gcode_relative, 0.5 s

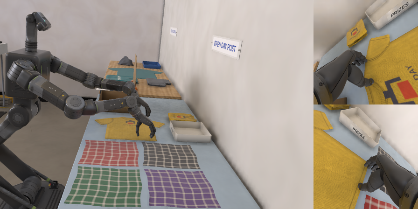R 694 -163 32, 0 0 -100, 100 1 0, 60, tips 15 9 124, 21 84 125, 4 84 125, -12 85 122, -27 87 109. L 691 169 32, 0 0 -100, -99 -12 0, 60, tips 15 -9 125, 21 -84 126, 4 -85 125, -12 -85 122, -27 -87 109. Base. Camera 564 -1727 674, 11 95 -28, 99 -9 10

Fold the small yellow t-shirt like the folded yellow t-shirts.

T1 G91 G1 X0.4 Y-0.1 Z-0.3 A0.0 B0.3 C0.0 S59.8
T2 G91 G1 X0.0 Y0.4 Z-0.4 A0.0 B0.2 C-0.1 S60.3
